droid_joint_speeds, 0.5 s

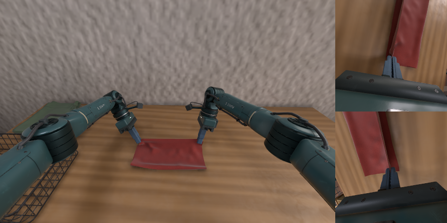R joints 77 12 -81 34 -85 94 -65, 579 -140 842, -27 22 -94, 96 -4 -28, 2. L joints 77 9 -85 19 -67 91 -81, 587 133 836, -28 -46 -84, -96 4 29, 2. Torso joints 366. Base. Head 0 34. Camera 118 0 1312, 83 0 -56, 0 -100 0

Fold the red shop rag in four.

[-0.04, 0.05, -0.01, 0.10, -0.04, -0.11, 0.02, 1.00, -0.01, 0.03, -0.06, 0.14, -0.08, -0.11, 0.05, 0.98, 0.000, 0.000, 0.000, 0.000, 0.00, 0.00]
